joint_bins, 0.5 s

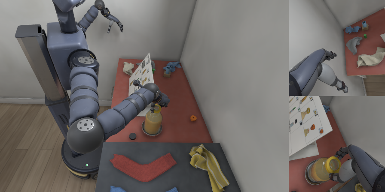R joints 78 103 -85 133 80 -46 11, 385 -358 966, 0 0 -100, 93 38 0, 49, tips 15 12 125, 24 77 126, 7 76 125, -10 43 56, -22 42 51. L joints 3 63 37 121 71 -101 14, 406 455 1081, 0 0 -100, -100 0 0, 96, tips 15 12 123, 21 -106 124, 4 -106 125, -13 -107 122, -28 -104 102. Torso joints 688. Base. Camera 41 -807 1572, 36 63 -69, 90 -42 8

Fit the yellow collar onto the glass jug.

121 126 120 126 116 139 132 93 128 128 128 128 128 128 128 128 128 128 128 128 128 128 128 128 128 128 128 128 128 128 255 128 128 128 128 128 128 128 128 128 128 128 128 128 128 128 128 128 128 128
